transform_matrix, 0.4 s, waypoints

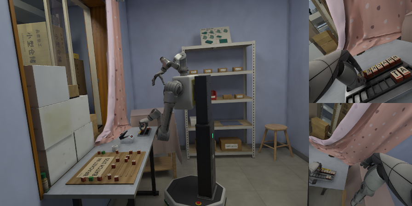R 406 -241 484, 0 0 -100, 100 0 0, 104, tips 9 -10 133, 25 112 135, 7 113 135, -11 113 131. L 509 -11 50, 25 -12 -96, -92 -33 -20, 7, tips 16 -35 134, 16 -68 135, 7 -48 68, -11 -47 60. Base. Camera -474 1725 598, 43 -89 -14, -90 -42 -7
right matrix: 0.000 1.000 -0.002 0.406 1.000 0.000 -0.001 -0.241 -0.001 -0.002 -1.000 0.484; gripper: 0.104; thumb: 0.009 -0.010 0.133; index: 0.025 0.112 0.135; middle: 0.007 0.113 0.135; ring: -0.011 0.113 0.131
left matrix: 0.293 -0.922 0.254 0.509 -0.935 -0.332 -0.123 -0.011 0.198 -0.202 -0.959 0.050; gripper: 0.007; thumb: 0.016 -0.035 0.134; index: 0.016 -0.068 0.135; middle: 0.007 -0.048 0.068; ring: -0.011 -0.047 0.060
base: 0.000 0.000 0.000

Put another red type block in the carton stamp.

right matrix: 0.000 1.000 -0.002 0.407 1.000 0.000 -0.001 -0.242 -0.001 -0.002 -1.000 0.483
left matrix: 0.319 -0.947 0.032 0.516 -0.947 -0.320 -0.013 -0.015 0.023 -0.026 -0.999 0.043; gripper: 0.000; thumb: 0.015 -0.054 0.127; index: 0.020 -0.049 0.128; ring: -0.011 -0.046 0.060
